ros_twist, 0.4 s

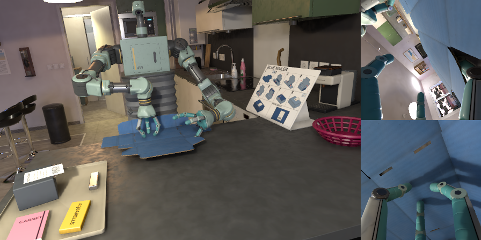R 424 -61 18, 1 0 -100, -49 87 0, 44, tips 0 -31 146, 26 15 146, -26 14 146. L 603 79 83, 25 -96 -12, 3 13 -99, 124, tips 0 71 146, 60 -35 146, -60 -35 147. Base. Camera 1639 -141 451, -94 19 -30, 22 97 -9

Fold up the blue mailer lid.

right_twist: {linear: {x: 0.000, y: -0.001, z: -0.002}, angular: {x: 0.00, y: 0.00, z: 0.00}}
right_gripper: {position: 0.044}
right_thumb: {thumb_x: 0.000, thumb_y: 0.003, thumb_z: -0.001}
right_index: {index_x: -0.004, index_y: -0.003, index_z: -0.001}
right_middle: {middle_x: 0.004, middle_y: 0.000, middle_z: -0.001}
left_twist: {linear: {x: -0.064, y: -0.004, z: 0.037}, angular: {x: 0.14, y: -0.78, z: -0.22}}
left_gripper: {position: 0.123}
left_thumb: {thumb_x: 0.000, thumb_y: 0.000, thumb_z: 0.000}
left_index: {index_x: 0.000, index_y: 0.000, index_z: 0.000}
left_middle: {middle_x: 0.000, middle_y: 0.000, middle_z: 0.000}
cmd_vel: {linear: {x: 0.000, y: 0.000}, angular: {z: 0.000}}
